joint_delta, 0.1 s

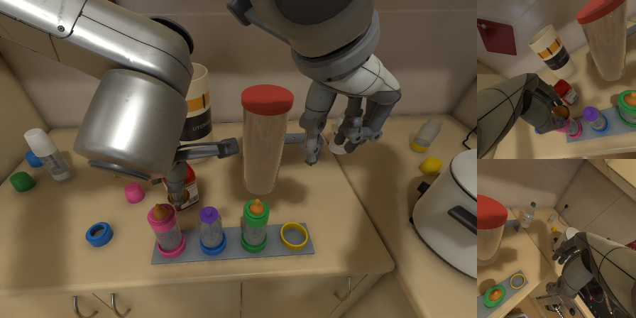R joints 143 64 -107 129 -62 103 -29, 350 -199 343, 0 0 -100, 26 -96 0, 49, tips 13 18 134, 26 83 136, 7 84 135, -11 44 71. L joints 130 44 -100 129 -96 72 -63, 427 28 222, 0 1 -100, -100 -10 0, 24, tips 15 -30 135, 26 -70 136, 7 -70 136, -11 -44 70. Torso joints 741. Base. Head -13 42. Camera 136 -19 546, 72 -17 -67, -22 -97 0

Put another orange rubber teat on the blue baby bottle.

R500500500500500500500501t500500500i500500500r500500499 L469457511493437461475497t500498500i499502499m500501500r500500500 B500500500 E501500
